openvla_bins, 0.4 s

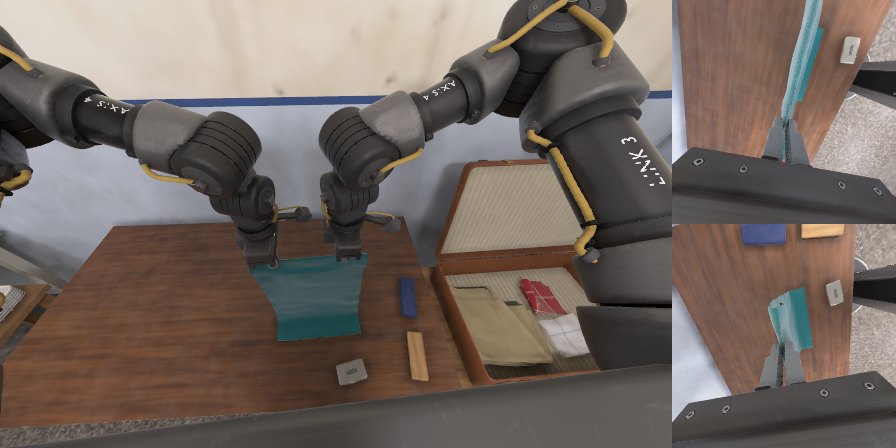R 18 72 519, -1 62 79, 9 79 -61, 6. L -142 84 510, -1 61 79, 9 79 -61, 6. Base. Head -6 49. Camera 929, 0 -66 -75

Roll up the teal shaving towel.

124 124 184 145 127 129 17 124 124 184 145 126 129 17 128 128 128 128 128
